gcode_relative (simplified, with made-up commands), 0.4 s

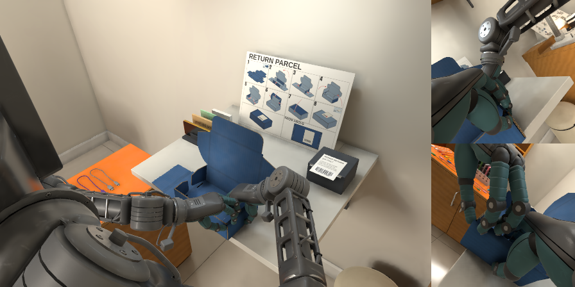R 479 -74 846, 0 13 -99, -6 99 13, 39, tips 18 27 123, 21 82 126, 4 81 126, -13 79 121. L 409 -83 887, 44 -21 -88, -79 38 -48, 23, tips 16 -32 123, 21 -62 125, 5 -78 124, -12 -63 122. Base. Camera 30 -448 1525, 58 57 -58, 66 -74 -8

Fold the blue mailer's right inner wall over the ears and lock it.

T1 G91 G1 X0.6 Y0.9 Z-0.2 A0.0 B0.0 C0.0 S24.2
T1 M100 (thumb) 1.7 -4.7 1.7
T1 M100 (index) 0.0 7.3 1.8
T1 M100 (middle) 0.1 3.6 1.0
T1 M100 (ring) -0.9 2.4 0.9
T2 G91 G1 X0.0 Y0.0 Z0.0 A0.0 B0.0 C0.0 S7.9
